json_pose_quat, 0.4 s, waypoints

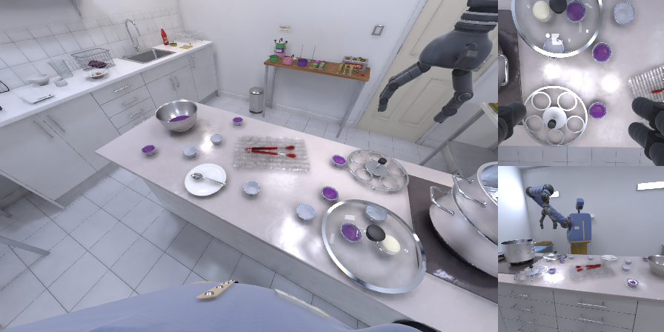R 651 -371 417, -1 0 -100, 34 94 0, 116, tips 0 -73 177, 15 66 178, -15 66 178. Base. Head 10 48. Camera 133 7 665, 65 12 -75, 18 -98 -1
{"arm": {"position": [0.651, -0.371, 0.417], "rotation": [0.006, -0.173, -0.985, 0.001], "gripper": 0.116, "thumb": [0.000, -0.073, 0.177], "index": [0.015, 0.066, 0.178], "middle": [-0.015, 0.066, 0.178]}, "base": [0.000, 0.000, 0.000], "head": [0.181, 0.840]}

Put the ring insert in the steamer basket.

{"arm": {"position": [0.683, -0.408, 0.364], "rotation": [-0.001, -0.319, -0.948, 0.003], "gripper": 0.087, "thumb": [0.000, -0.060, 0.177], "index": [0.015, 0.047, 0.178], "middle": [-0.015, 0.047, 0.178]}}
